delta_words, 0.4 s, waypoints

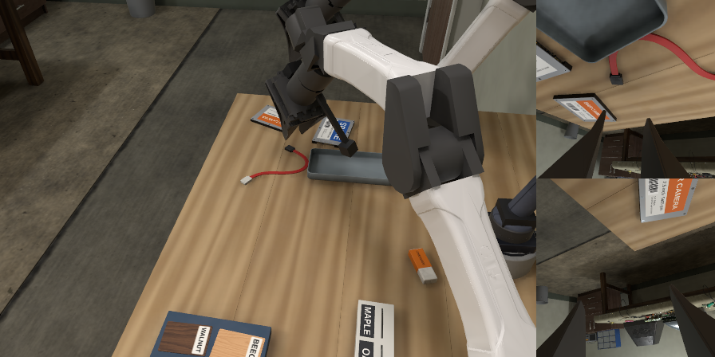R 59 454 935, -57 72 38, -53 3 -85, 75. L 33 528 748, -32 80 50, -86 -2 -52, 35. Camera 598, -2 65 76, 100 4 0

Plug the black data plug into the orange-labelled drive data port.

R left 2 away 2 tipright 1 L left 1 down 12 away 15 tipaway 0 open 1
